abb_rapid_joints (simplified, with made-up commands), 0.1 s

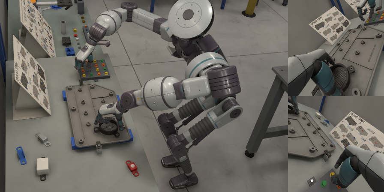R joints 113 65 -72 122 70 -65 31, 696 -219 63, 0 0 -100, 89 46 0, 14, tips 21 34 153, 23 81 154, 8 55 93. L joints 10 130 12 126 89 -21 32, 647 269 71, -1 1 -100, -87 50 1, 78, tips 21 9 153, 21 -124 154, 9 -55 92. Torso joints 281. Base. Camera 952 1518 1348, -27 -72 -64, -96 28 10
T_ROB_R: MoveAbsJ [112.7,65.4,-72.0,121.9,70.1,-65.2,30.8], v10, fine, tool0;
T_ROB_R: g_MoveTo 13.8;
T_ROB_R: Set_thumb [21.2,33.7,153.0];
T_ROB_R: Set_index [23.3,81.1,154.5];
T_ROB_R: Set_middle [8.4,54.7,93.1];
T_ROB_L: MoveAbsJ [10.5,130.4,11.8,126.5,88.7,-20.7,32.0], v10, fine, tool0;
T_ROB_L: g_MoveTo 78.0;
T_ROB_L: Set_thumb [21.3,8.9,152.9];
T_ROB_L: Set_index [21.2,-124.4,154.4];
T_ROB_L: Set_middle [8.7,-54.5,92.4];
Set_torso [281.1];
Set_base [0.0,0.0,0.0];

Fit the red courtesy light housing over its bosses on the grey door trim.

T_ROB_R: g_MoveTo 14.1;
T_ROB_R: Set_thumb [21.1,33.9,152.8];
T_ROB_R: Set_index [23.2,81.6,154.6];
T_ROB_R: Set_middle [8.4,54.7,93.2];
T_ROB_L: MoveAbsJ [11.1,130.2,12.0,126.5,90.2,-21.2,30.7], v30, fine, tool0;
T_ROB_L: g_MoveTo 78.6;
T_ROB_L: Set_thumb [21.4,9.1,152.9];
T_ROB_L: Set_index [21.2,-124.8,154.2];
T_ROB_L: Set_middle [8.7,-54.7,92.1];
Set_base [0.2,0.0,0.0];
